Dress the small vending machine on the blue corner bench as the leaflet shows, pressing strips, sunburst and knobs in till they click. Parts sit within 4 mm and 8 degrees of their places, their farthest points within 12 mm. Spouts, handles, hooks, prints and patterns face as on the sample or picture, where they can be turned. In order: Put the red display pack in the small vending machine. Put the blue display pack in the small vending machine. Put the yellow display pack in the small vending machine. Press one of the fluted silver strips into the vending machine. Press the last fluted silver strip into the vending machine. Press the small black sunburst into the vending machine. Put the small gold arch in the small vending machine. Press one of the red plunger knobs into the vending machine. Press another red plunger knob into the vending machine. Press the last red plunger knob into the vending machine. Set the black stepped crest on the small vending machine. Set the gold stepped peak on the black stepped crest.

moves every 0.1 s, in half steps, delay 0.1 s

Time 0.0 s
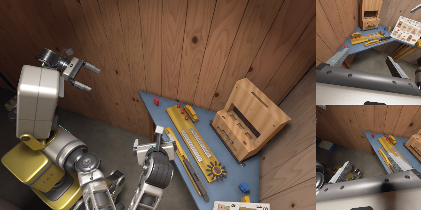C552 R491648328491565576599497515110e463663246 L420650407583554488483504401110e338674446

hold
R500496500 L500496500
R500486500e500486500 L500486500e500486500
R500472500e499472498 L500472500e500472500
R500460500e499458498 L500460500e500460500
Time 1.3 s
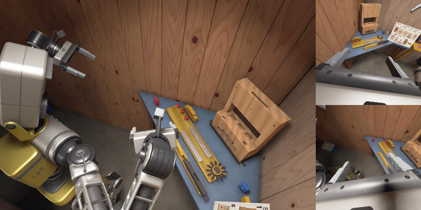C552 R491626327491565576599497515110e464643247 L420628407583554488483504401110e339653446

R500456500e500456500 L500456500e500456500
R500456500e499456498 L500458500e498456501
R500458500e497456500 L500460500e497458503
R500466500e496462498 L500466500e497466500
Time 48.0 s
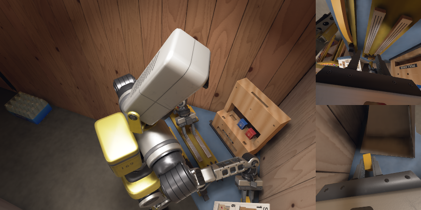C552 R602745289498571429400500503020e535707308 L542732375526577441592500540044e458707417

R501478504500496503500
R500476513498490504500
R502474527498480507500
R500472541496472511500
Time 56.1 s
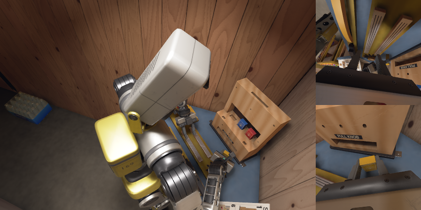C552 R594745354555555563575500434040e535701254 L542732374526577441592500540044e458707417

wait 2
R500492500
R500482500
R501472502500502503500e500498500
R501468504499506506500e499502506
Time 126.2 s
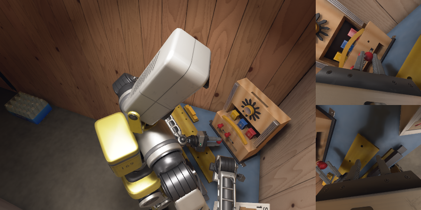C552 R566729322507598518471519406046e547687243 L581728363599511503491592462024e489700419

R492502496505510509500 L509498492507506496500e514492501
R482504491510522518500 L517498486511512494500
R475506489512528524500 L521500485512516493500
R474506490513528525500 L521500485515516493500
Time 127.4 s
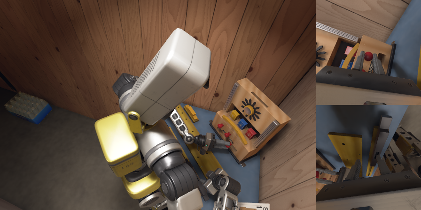C552 R553733317480588543423513437046e531681229 L592727356598501478497599488024e500693419

R475518492512526524500 L513500494512510495500
R477518491511524522500 L513500497510508497500
R481514493508520516500 L509500498507506499500
R486510496506514511500e472504497 L506500498504504499500
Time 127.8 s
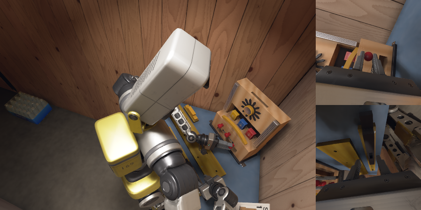C552 R548737316475580555411503454046e523680226 L595727355596500470500600497024e503691419

R493506498502506506500
hold
hold
R500500500500500500500 L503500503
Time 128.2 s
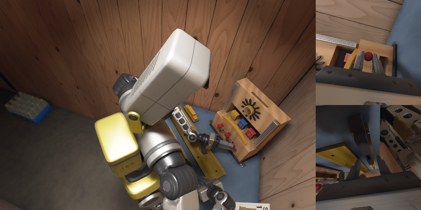C552 R546738315474577558408500460046e520680225 L596727355595500469500600499024e503691419

L507500505
L509500505
L509500505
L509500505501502502500
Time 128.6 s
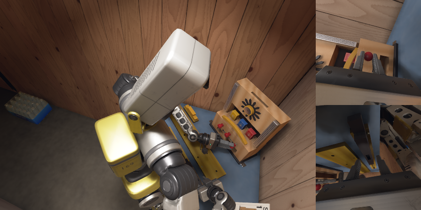C552 R546738315474577558408500460046e520680225 L597727356595500469500600499024e504690419

L511500504
L512500505
L514500504
L511500504
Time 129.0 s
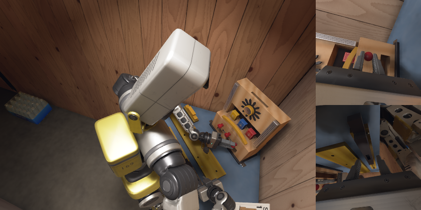C552 R546738315474577558408500460046e520680225 L600728357595501468499600500024e505689419

L511500504
L511498504
L514498507
L519498507
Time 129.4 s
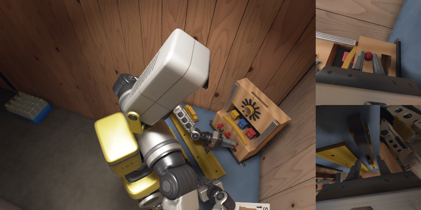C552 R546738315474577558408500460046e520680225 L601728357595501468499600500024e506689419

L523498509
L527498511
L531498513
L537498516
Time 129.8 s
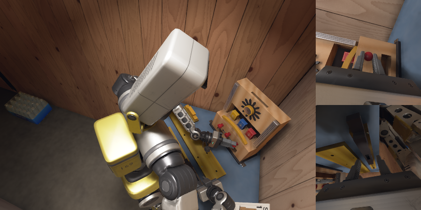C552 R546738315474577558408500460046e520680225 L601728357594500467500600500024e506689418

L540498517
hold
L504504499500500500500
hold
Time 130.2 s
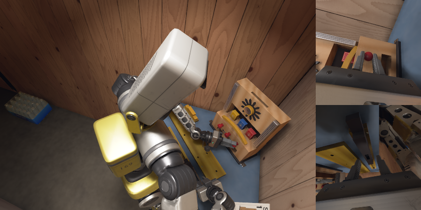C552 R546738315474577558408500460046e520680225 L601728357594500466500600500024e506689418

hold
hold
hold
hold
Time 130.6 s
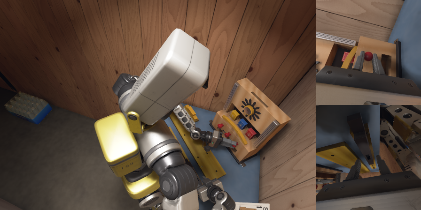C552 R546738315474577558408500460046e520680226 L601728357594500466500600500024e506689419

R499508506 L503504497
R497518513 L500504497500500500516
R496524517
R493528519 L499504496
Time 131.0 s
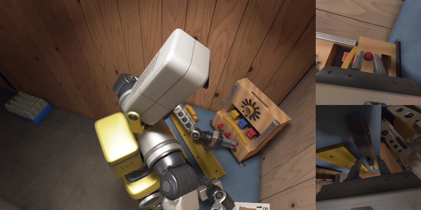C552 R546741317474577558408500460046e520682227 L601728357594500466499600500040e506689419

R491530520502500499500
R491530520
R493522516
R496516511500500500460
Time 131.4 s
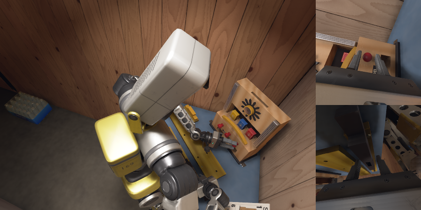C552 R544747321474577559408500460046e518687230 L601728357594500466500600500040e506689418

R497508505500500500460
R500504503500500500475
hold
hold
hold
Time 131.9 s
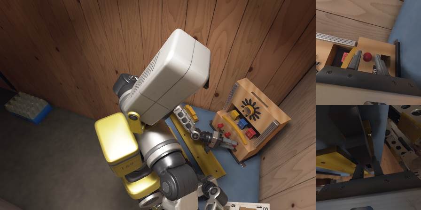C552 R544748322474577559408500460024e518688232 L601728357594500466500600500040e506689418

hold
L486500501
L472500500
L466500500
R500502500 L470500499
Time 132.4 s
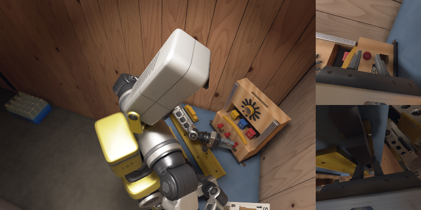C552 R544748322474577559408500460024e518688232 L596728357594500466500600500040e503690421

R500490500 L474500503496498501500
R500472500 L479498512490496503500
R503450503 L478492526483496504500
R508434509 L472488541475494505500
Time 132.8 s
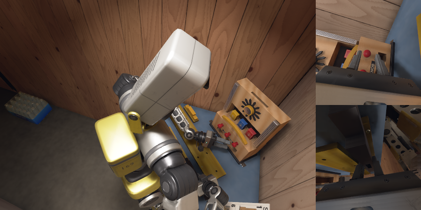C552 R544744322474577559408500460024e519688231 L592728359595500467498600495040e500691423

R521420522 L465486558468494503500
R531412534e547510519 L460484567463492502500
R540410545500498500500e559520534 L459484570463492502500e456486544
R545410548e571522548 L461482572463490502540e458484540
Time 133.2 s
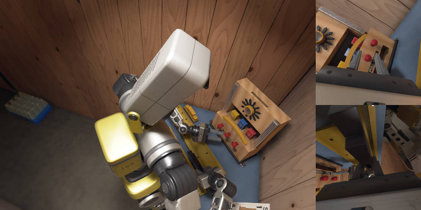C552 R550725329474577558409500459024e529688234 L583724373596495474496595468040e490689434

R549412550499500498500e578520557 L462484573463490502540
R551416552 L462486570462490501540
R549416553 L464486569462488501500
R550416554498500501500 L464488569464486501500
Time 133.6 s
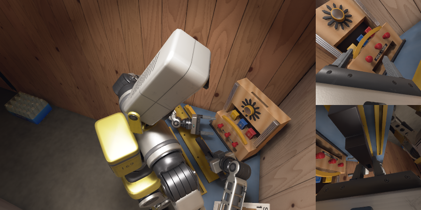C552 R560707339475578558409500459024e546691247 L575721388598490483498582443091e480686441

R553418555 L465488568464484501500
R554418556 L468492565464484501500
R553418555 L470494561466482502500
R553418555 L470496558467480504500e470488514
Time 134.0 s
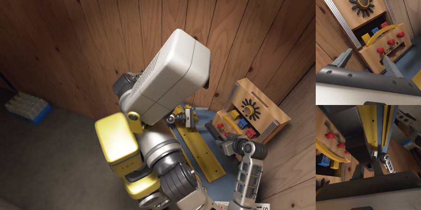C552 R570692350474578557409499459024e559689260 L568719400599489496504567426091e473685445

R554418556e562450575 L474498553468480506500
R556420555e559436565 L478502549470480507500
R556420555e552434566 L480508542469478510500
R556420555e545428561 L482512535472476513500
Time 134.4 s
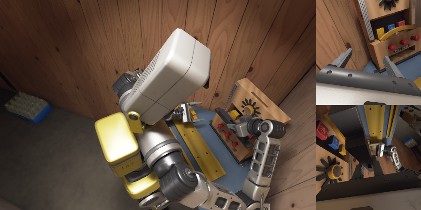C552 R581675361474578556409499459024e573678276 L563719412599495513514548413091e467682447

R554420556503500500500e539422556 L486516527473478517500
R555422553e530422558 L488518520475478520500
R550430547503502500500 L490522513477480522500
R542442541 L490526510476482525500
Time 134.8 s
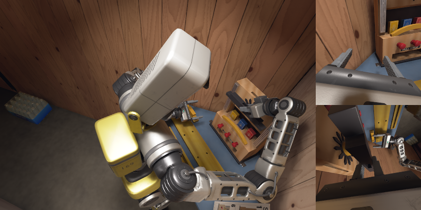C552 R594656374473578557409499459024e582659293 L560723417594514530524532408091e464682447

R533458530 L488528507476484528500
R521474519 L488526507476484528500
R510488510 L485526510476486528500
L480524514475486526500
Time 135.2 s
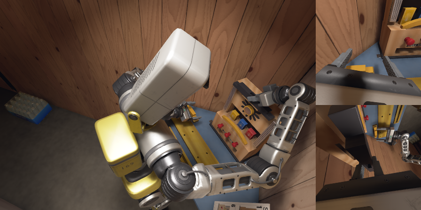C552 R599650379474577558409500459024e583653298 L558729419587535535529522407091e464682448

L476524518474486524500
L474522522472486523500
L470520527474488522500
L472516529476488518500
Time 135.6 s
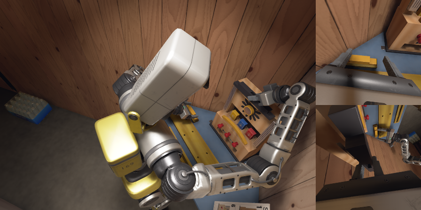C552 R599650379474577558409500459024e583652299 L552733423575557534535509407091e462678450

L476510525480490514500
L483506517486494509500
hold
L498502501498498501500
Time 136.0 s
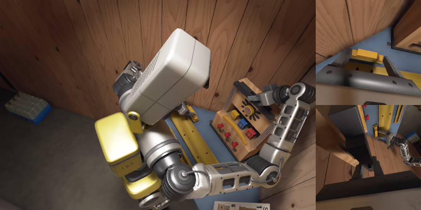C552 R599650379474577558409500459024e583652299 L548735427568567530540501408091e458673453

L500500500
L500500500500500500500
hold
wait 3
R516498507503500500500
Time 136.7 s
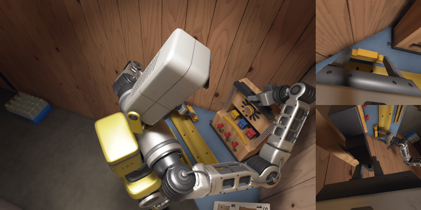C552 R599650379474577558409500459024e583652299 L548735427568567530541501409091e458673453

R533496514504498499500
R545498520
R551500520
R542500517
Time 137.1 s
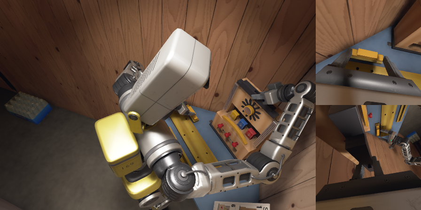C552 R606650382473576559409500458024e583647304 L548735427567567531541501409091e458673453

R530502511
R516506507
R505506503
R500508500
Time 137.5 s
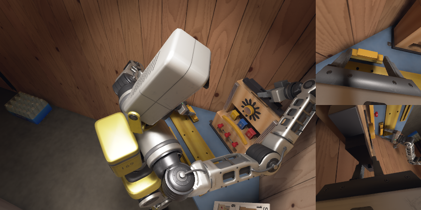C552 R611650384474576559409501459024e582644306 L548735427567567531541501409091e458673453

R499512498
R499514498
R500516500
R500522500
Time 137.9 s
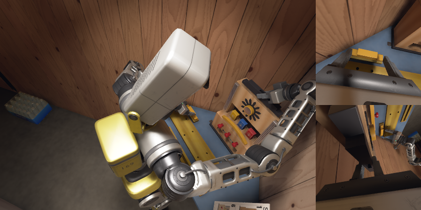C552 R611652384474576559409501459024e582646306 L548735427568567530541501409091e458673453

R500528500
R500530500
R500532500
R500534500
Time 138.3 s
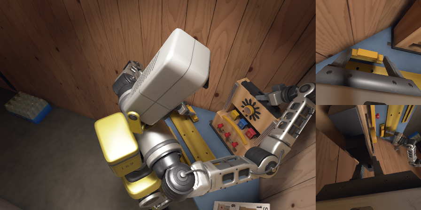C552 R611655384475576559409502459024e582648305 L548735427568567531541501409091e458673453

hold
hold
R500522500 L508512504
R501510502498500504524 L514524507
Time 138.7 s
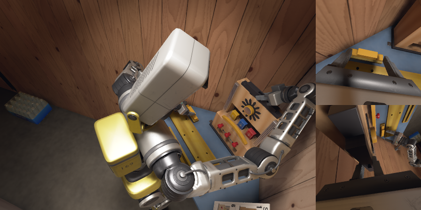C552 R611655384475576560409503459024e582648305 L548736427568567530541501409091e458673453

R501506502 L520534509
R501496502 L520538509499500498500
R499492498 L516532507
L511522504500500500460
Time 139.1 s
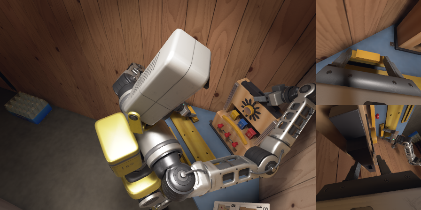C552 R612655384474576559409501459048e582648305 L552743429568567530541500409091e461676451

L507512502500500500460
R500500500 L503506503500500500460
L500506503500500500490
L500506503498500501490
L500506503498500501490
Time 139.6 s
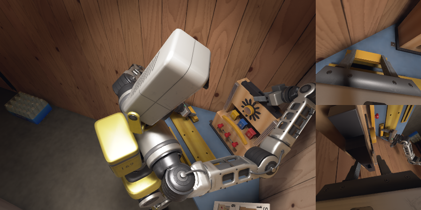C552 R611655384474576559409501459048e582648305 L553744429568566530541500409071e462677451

hold
L498506501
R501500502
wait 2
R500492500 L498492501
R500482500 L498478501
